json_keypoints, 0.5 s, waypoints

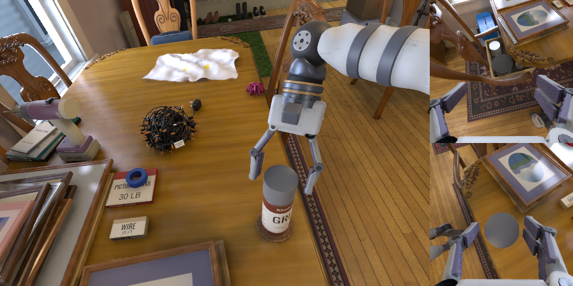R 484 -254 195, 31 45 -83, 82 -57 0, 85. L 364 313 268, 60 -14 -79, -34 -93 -10, 120. Camera 597 -13 556, -1 -71 -71, -98 14 -12
{"right": {"points": [446.2, -308.3, 295.4, 440.2, -224.1, 195.2, 527.0, -283.6, 195.2]}, "left": {"points": [292.3, 329.7, 362.8, 340.0, 247.6, 261.4, 388.2, 378.4, 274.9]}}

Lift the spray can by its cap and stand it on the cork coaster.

{"right": {"points": [437.9, -320.9, 382.2, 406.7, -242.3, 272.0, 522.1, -321.6, 271.7]}, "left": {"points": [292.3, 329.6, 362.9, 340.0, 247.6, 261.4, 388.2, 378.3, 275.0]}}
